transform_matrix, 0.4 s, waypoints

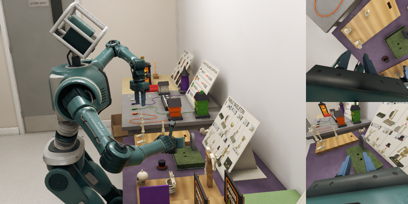R 458 -74 128, 38 85 -37, 93 -35 15, 36. L 308 228 240, -1 1 -100, 60 -80 -1, 38. Base. Camera 250 -1497 775, 7 95 -30, 99 -9 -5
right matrix: 0.003 0.926 0.377 0.458 0.397 -0.347 0.850 -0.074 0.918 0.147 -0.369 0.128; gripper: 0.036
left matrix: 0.796 0.605 -0.008 0.308 0.605 -0.796 0.009 0.228 -0.002 -0.012 -1.000 0.240; gripper: 0.038
base: 0.000 0.000 0.000

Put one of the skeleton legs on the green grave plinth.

right matrix: -0.041 0.990 0.134 0.435 0.710 -0.065 0.701 -0.128 0.703 0.124 -0.700 0.129
left matrix: 0.467 0.884 -0.005 0.310 0.884 -0.467 0.000 0.222 -0.002 -0.005 -1.000 0.218
